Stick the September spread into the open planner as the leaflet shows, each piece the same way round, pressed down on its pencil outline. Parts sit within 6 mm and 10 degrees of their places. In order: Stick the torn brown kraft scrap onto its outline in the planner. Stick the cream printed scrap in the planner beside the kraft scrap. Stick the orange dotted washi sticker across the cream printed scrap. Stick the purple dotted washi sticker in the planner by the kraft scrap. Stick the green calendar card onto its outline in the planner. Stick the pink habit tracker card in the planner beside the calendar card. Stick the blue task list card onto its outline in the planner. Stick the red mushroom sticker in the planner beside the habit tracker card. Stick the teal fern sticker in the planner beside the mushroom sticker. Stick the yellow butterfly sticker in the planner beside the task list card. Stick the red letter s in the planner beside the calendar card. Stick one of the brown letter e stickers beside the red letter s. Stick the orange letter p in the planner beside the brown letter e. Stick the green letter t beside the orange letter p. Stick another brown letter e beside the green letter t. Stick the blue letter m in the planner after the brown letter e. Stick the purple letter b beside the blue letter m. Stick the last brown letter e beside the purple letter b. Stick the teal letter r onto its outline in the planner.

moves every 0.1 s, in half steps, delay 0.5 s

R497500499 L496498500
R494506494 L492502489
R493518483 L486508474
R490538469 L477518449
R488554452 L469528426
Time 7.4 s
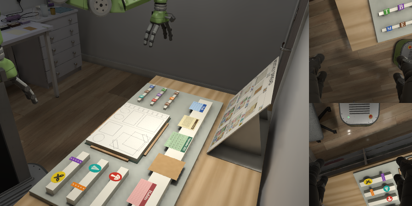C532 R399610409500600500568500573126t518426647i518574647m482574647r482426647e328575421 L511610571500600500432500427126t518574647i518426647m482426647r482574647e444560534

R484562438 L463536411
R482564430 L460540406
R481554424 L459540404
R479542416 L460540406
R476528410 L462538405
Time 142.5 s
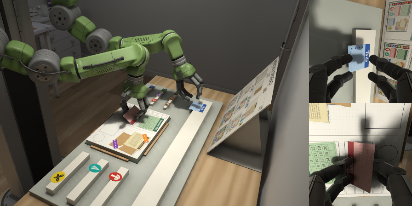C532 R487653470497600503408496539022t519479647i518517648m482541647r482478646e414596449 L550644495546586478578449463029t519523646i518477647m482478646r482523647e446598523

Rt500500501i500517500r500495502
Rt499501502i500515499r500494501
Ri500513498r500490501
Ri500507497r500489500
Rt499499501i500499498r500496500
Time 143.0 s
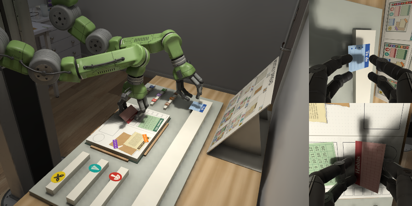C532 R487653470496600502408495539039t519479646i518534649m482541647r482484646e415596449 L550643495546586478578449463029t519523646i518477647m482478646r482523647e446598523

Rt500499499i500493499r500501499
Rt500498499r500505500
Rt500497498i500496500
R496502500t501497498r500506500
R495498498t501499499r500508500
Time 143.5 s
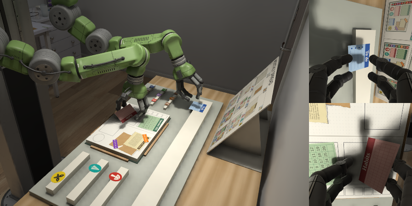C532 R487653470496600502408495539057t518480648i518552647m482541647r482474647e415596449 L550643495546586478578449463029t519523646i518477647m482478646r482523647e446598523

R496492497500502500500t500501500r500509499
R499488498499504498500t500502501r500507499
R500486500499504498500r500499500
R497486499t500501501r500495500
R499486498499502498500
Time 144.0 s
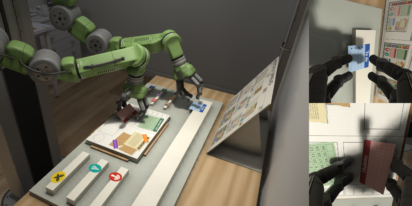C532 R487653470496600502408495539053t518477646i518546646m482541647r482477647e415596449 L550644495546586478578449463029t519523646i518477647m482478646r482523647e446598523

R499490498r500496500
R497494499500502500500
hold
hold
Rt500505500i500501498m500495499r500506500
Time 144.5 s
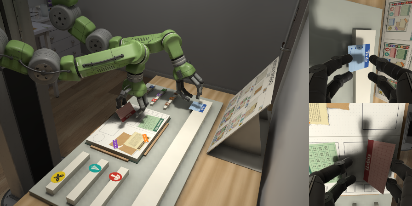C532 R487650469497600502409496541051t519479646i518546646m482541647r482482646e414595449 L550643495546586478578449463029t519523646i518477647m482478646r482523647e446598523

Rt500507500i500499500m500487501r500516495
Rt500506500i500485501m500489502r500516495
Ri500489502m500490502r500516494
Rm500488500r500511496
Rm500487499r500508497
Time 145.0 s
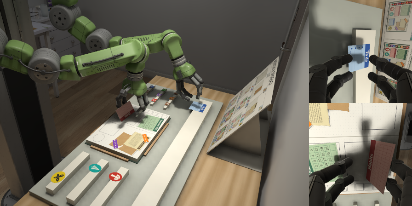C532 R487649469497600502409496542051t519479647i518546646m482541647r482479646e414595449 L550644495546586478578449463029t519523646i518477647m482478646r482523647e446598523

Rm500486498
Rm500488498
Rm500492499
Rm500490498
Rm500489498
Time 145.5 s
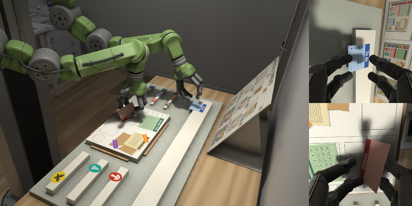C532 R487649469497600502409496542033t519485647i518535647m482525648r482499640e414595449 L550644495546586478578449463029t519523646i518477647m482478646r482523647e446598523

Rm500487497r500502499
R496500497m500487496r500504498
R495498491501500502500m500487494r500506497
R492496486505498504500m500489494r500509496
R486496474508498510500m500492495r500511494
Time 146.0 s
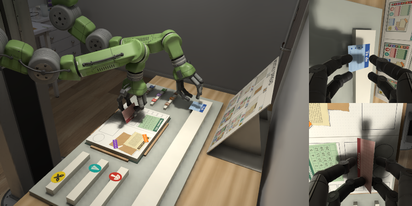C532 R487649469497600502409496542033t519485647i518535647m482513647r482501639e414595449 L550644495546586478578449463029t519523646i518477647m482478646r482523647e446598523

R480496463511496512500
R479498457512496514500
R479502457513498516500
R485504472
R492504490500500504500
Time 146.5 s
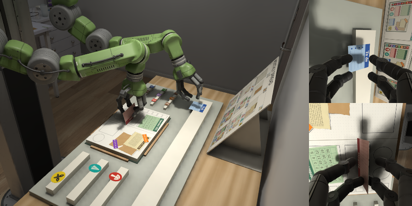C532 R486649467495600504409493541033t519485647i518535647m482511647r482500640e414595449 L550644495546586478578449463029t519523646i518477647m482478646r482523647e446598523

R497502499489502506500
R498498501482504510500
R497496504478506510500
R497496504478508510500
R496496502478508510500
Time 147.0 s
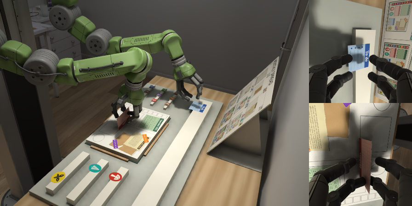C532 R482649459484598513410480539033t519485647i518535647m482513647r482503639e415593443 L550643495546586478578449463029t519523646i518477647m482478646r482523647e446598523

R498496501478508510500
R499496503478508510500
R497496504478508510500
R497496504478508510500
R498496501478508510500
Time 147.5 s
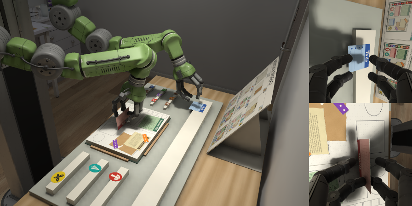C532 R481649459476597497414480546033t519485647i518535647m482513647r482503638e419589447 L550644495546586478578449463029t519523646i518477647m482478646r482523647e446598523

hold
R497498499
R497498499500500500500
hold
R497500499
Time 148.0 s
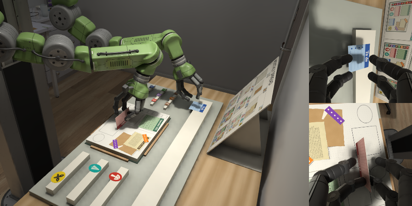C532 R481648459466592480419483557033t519485647i518535647m482513647r482503638e427584452 L550644495546586478578449463029t519523646i518477647m482478646r482523647e446598523

R497500499498500501500
R497498499493502504500
R496498502486502508500
R499498503482504510500
R499498503482504510500
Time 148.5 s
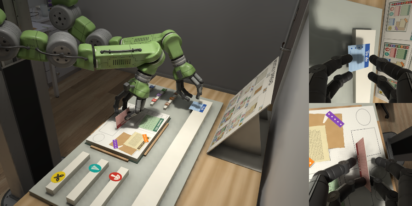C532 R481647459464591477420483558033t519485647i518535647m482513647r482503638e429582454 L550643495546586478578449463029t519523646i518477647m482478646r482523647e446598523

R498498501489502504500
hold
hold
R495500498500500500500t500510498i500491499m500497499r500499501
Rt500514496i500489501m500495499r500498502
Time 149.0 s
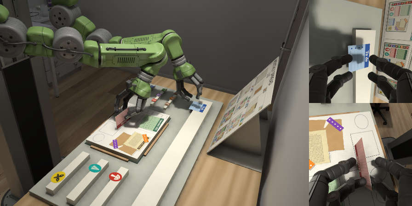C532 R481647459458585469423485562033t519485647i518535647m482514647r482503638e434578457 L550643495546586478578449463029t519523646i518477647m482478646r482523647e446598523

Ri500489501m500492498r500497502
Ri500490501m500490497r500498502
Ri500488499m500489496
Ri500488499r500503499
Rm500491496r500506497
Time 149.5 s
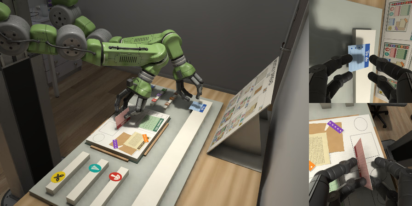C532 R481647459457584466423486562031t519487646i518534647m482514647r482503638e436577458 L550643495546586478578449463029t519523646i518477647m482478646r482523647e446598523

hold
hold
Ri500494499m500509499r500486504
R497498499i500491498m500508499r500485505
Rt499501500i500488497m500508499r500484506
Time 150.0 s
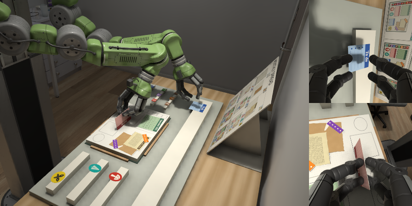C532 R481647459457584466423486562000t519499643i518515647m482511647r482499641e436577458 L550644495546586478578449463029t519523646i518477647m482478646r482523647e446598523

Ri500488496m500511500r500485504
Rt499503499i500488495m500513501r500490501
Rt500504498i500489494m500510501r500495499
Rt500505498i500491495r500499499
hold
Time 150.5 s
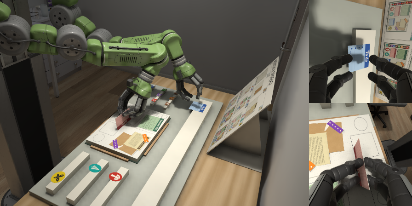C532 R481647459457584466423486563000t519498643i518511647m482515646r482492643e436577458 L550644495546586478578449463029t519523646i518477647m482478646r482523647e446598523

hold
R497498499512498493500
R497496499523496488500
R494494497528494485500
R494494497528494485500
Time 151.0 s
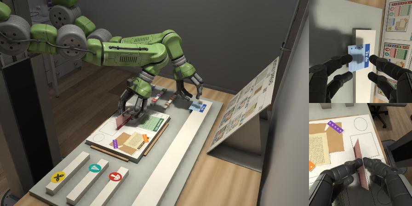C532 R481647459457584466423486563000t518498644i518509647m482528647r482479646e436577458 L550644495546586478578449463029t519523646i518477647m482478646r482523647e446598523

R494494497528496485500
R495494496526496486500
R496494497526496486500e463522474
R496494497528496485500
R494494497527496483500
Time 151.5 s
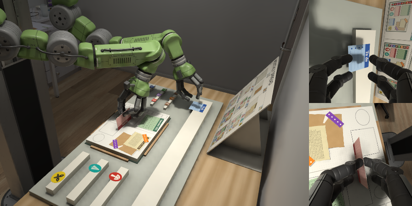C532 R481646460464590477420484558000t518499644i518510647m482529647r482479646e429581454 L550644495546586478578449463029t519523646i518477647m482478646r482523647e446598523

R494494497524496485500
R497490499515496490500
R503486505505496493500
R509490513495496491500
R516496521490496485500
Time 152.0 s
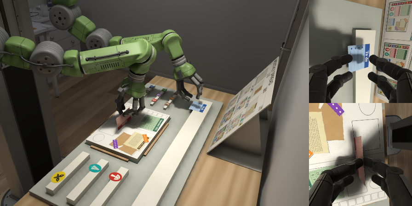C532 R481645460478598499416482551000t518498644i518510647m482529647r482479646e419588447 L550643495546586478578449463029t519523646i518477647m482478646r482523647e446598523

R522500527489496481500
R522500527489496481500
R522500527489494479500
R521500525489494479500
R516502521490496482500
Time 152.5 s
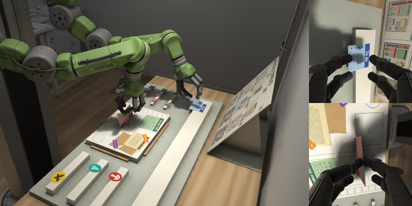C532 R482643461488599508412486545000t518498644i518510647m482529647r482479646e414591445 L550643495546586478578449463029t519523646i518477647m482478646r482523647e446598523

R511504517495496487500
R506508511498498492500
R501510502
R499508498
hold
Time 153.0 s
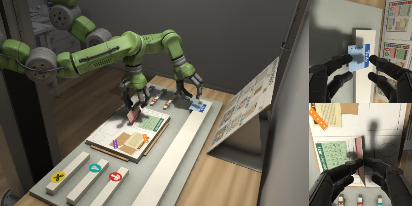C532 R490643469507600497409508541000t518498644i518510647m482529647r482479646e412594450 L550643495546586478578449463029t519523646i518477647m482478646r482523647e446598523

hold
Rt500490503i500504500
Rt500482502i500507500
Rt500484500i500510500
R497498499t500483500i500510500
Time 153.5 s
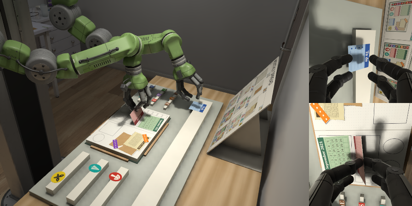C532 R491645471512599495409513540000t518498644i518510647m482529647r482479646e411596451 L550643495546586478578449463029t519523646i518477647m482478646r482523647e446598523

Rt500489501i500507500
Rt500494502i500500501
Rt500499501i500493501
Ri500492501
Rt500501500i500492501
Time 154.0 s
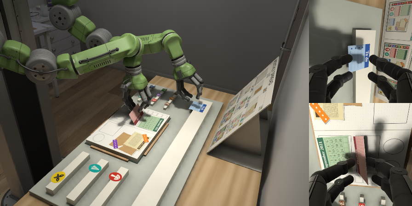C532 R491646470512599495409513540018t518482645i518517647m482529647r482479646e411596451 L550644495546586478578449463029t519523646i518477647m482478646r482523647e446598523

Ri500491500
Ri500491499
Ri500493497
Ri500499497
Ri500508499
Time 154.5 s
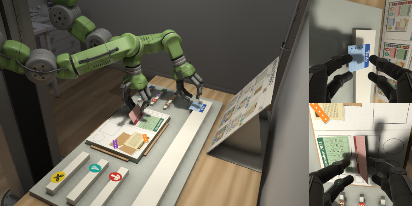C532 R491646471512599495409513540024t518475647i518515648m482529647r482479646e411596451 L550643495546586478578449463029t519523646i518477647m482478646r482523647e446598523

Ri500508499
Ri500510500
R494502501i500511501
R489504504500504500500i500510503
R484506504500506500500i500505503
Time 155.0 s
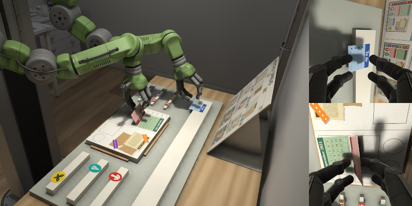C532 R491646471512599495409513540015t518475647i518506645m482529647r482479646e411596451 L550644495546586478578449463029t519523646i518477647m482478646r482523647e446598523

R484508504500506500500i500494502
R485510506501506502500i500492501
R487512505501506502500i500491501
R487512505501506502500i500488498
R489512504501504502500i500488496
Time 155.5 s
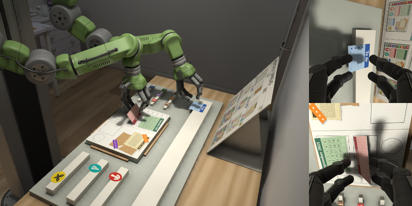C532 R490646471512599495410513542030t518475647i518521647m482529647r482479646e410596451 L550644495546586478578449463029t519523646i518477647m482478646r482523647e446598523

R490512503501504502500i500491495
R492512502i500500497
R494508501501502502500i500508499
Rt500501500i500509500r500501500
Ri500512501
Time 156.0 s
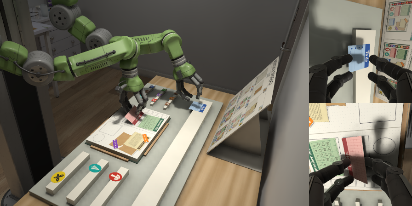C532 R487650473510599495412511547019t518475647i518510648m482529647r482479646e408598451 L550644495546586478578449463029t519523646i518477647m482478646r482523647e446598523

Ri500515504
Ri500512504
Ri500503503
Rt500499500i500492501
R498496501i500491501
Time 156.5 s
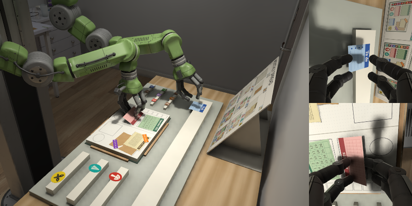C532 R486652473508600495413510548020t518476647i518511644m482529647r482479646e408599451 L550644495546586478578449463029t519523646i518477647m482478646r482523647e446598523

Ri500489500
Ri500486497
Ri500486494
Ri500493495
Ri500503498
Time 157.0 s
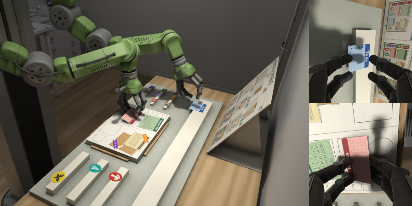C532 R486652473508600495413510548027t518476647i518519649m482529647r482479646e408599451 L550644495546586478578449463029t519523646i518477647m482478646r482523647e446598523

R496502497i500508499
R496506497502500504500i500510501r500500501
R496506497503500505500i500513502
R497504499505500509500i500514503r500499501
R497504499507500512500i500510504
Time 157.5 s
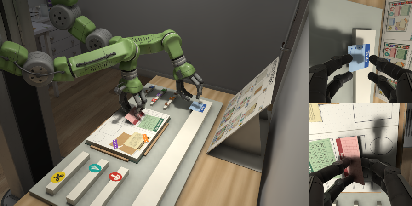C532 R486651473509600495413510548014t518475647i518505645m482529647r482479646e408598451 L550643495546586478578449463029t519523646i518477647m482478646r482523647e446598523

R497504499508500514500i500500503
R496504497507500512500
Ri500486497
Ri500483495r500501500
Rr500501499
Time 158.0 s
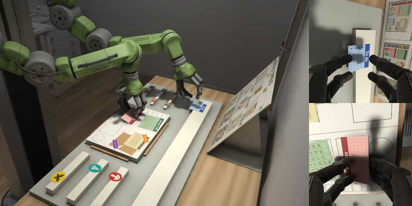C532 R486652473505600497413506548028t518475647i518519646m482529647r482479646e409598451 L550644495546586478578449463029t519523646i518477647m482478646r482523647e446598523

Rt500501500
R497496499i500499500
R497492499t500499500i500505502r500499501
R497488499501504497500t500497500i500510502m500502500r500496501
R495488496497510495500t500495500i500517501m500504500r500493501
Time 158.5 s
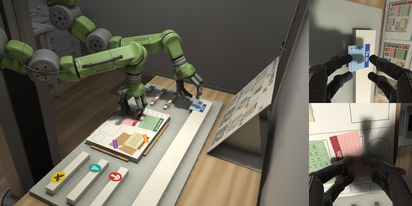C532 R485653473497600501413497548019t518476646i518511646m482529647r482479646e413596451 L550644495546586478578449463029t519523646i518477647m482478646r482523647e446598523

R494490494497514495500t500497500i500518500m500503500
Ri500513500m500501500
R496498497500504500500m500497500
Rm500496500
hold
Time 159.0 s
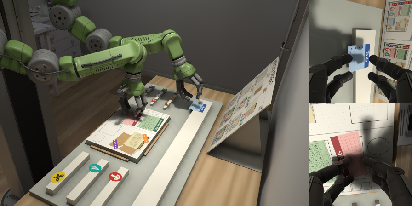C532 R485652473498600502413497549019t518475646i518510646m482529647r482479646e413596450 L550644495546586478578449463029t519523646i518477647m482478646r482523647e446598523

hold
R498498496500506500500
R497498495500514500500
R498498492500524500500
R497500490500532500500
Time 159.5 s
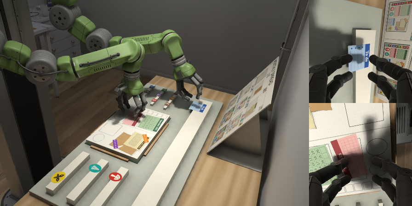C532 R485651472500600500417500555039t518472646i518527646m482529647r482473647e411597450 L550644495546586478578449463029t519523646i518477647m482478646r482523647e446598523

R497500490501536502500
R496500489503536501500
R498498488503536501500
R496498489500538500500
R499498489500538500500
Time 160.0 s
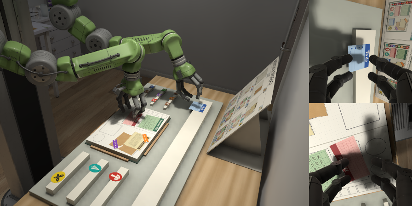C532 R485651471500600500425500566039t518472646i518527646m482528647r482473647e411597450 L550643495546586478578449463029t519523646i518477647m482478646r482523647e446598523

R496500489501536502500
R498500488503536501500
R496500489502538499500
R496500489502538499500
R496500489503536501500
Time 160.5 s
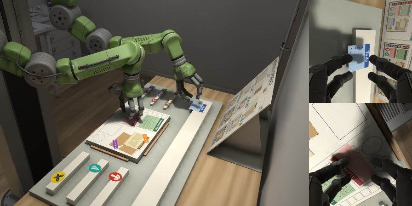C532 R484651468499600502452498587039t518472646i518527646m482528647r482473647e411598449 L550644495546586478578449463029t519523646i518477647m482478646r482523647e446598523

R496500489503536501500
R499498489502536499500
R499500489500536500500
R496500489501536502500
R496498489502538499500
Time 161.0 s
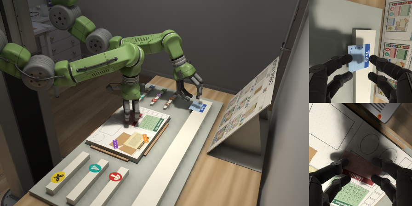C532 R484651466500600503481497598039t518472646i518527646m482528647r482473647e410600447 L550644495546586478578449463029t519523646i518477647m482478646r482523647e446598523

R496500489502536499500
R497500490502532499500
R497500490502528499500
R497504495502518499500
R496508497500508500500
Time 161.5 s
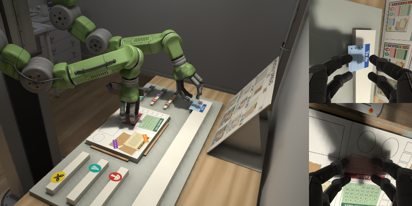C532 R484651463501600505518495598039t518472646i518527646m482528647r482473647e409601446 L550644495546586478578449463029t519523646i518477647m482478646r482523647e446598523

R498508501
R500504504
R501502506
R502502508
R502502508
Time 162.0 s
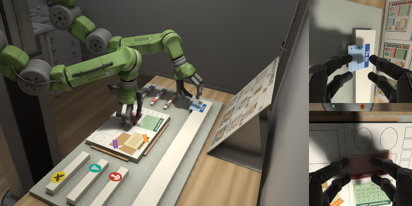C532 R484652461503600506542493591039t518472646i518527646m482528647r482473647e407603445 L550644495546586478578449463029t519523646i518477647m482478646r482523647e446598523

R502502508
R502500508502500499500t501502500
Rt500505499i500495499m500495499r500506499
R499494503t500511498i500487497m500487497r500515497
R496488502t500518495i500479493m500478493r500524493
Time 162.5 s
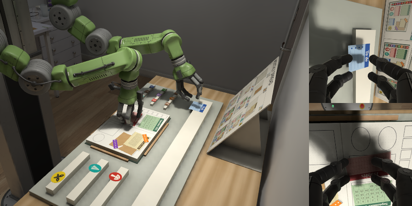C532 R485653462503600505542494591040t518471647i518527646m482528647r482471647e408603445 L550643495546586478578449463029t519523646i518477647m482478646r482523647e446598523

R498488501t501500500i500504501m500504501r500499500
Rt500494502i500511503
hold
hold
R497498499500494500500t500499500
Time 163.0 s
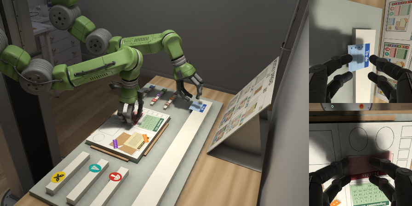C532 R485652463503600506542494590029t518475646i518520645m482521645r482477645e409603446 L550644494546586478578449463029t519523646i518477647m482478646r482523647e446598523

R498498501498486501500
R499498503498478501500
R497500504498468501500
R497500504498464501500
R497498504496462500500
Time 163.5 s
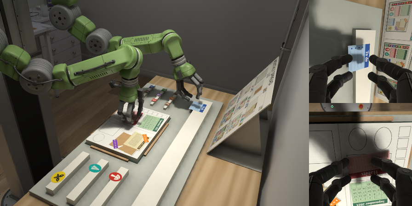C532 R485651463503600506542493591038t518473647i518527647m482527647r482473646e409603446 L550643495546586478578449463029t519523646i518477647m482478646r482523647e446598523

R497498504496462500500
R497500504497462499500
R497498504497462499500
R497500504497462499500
R497500504497462499500
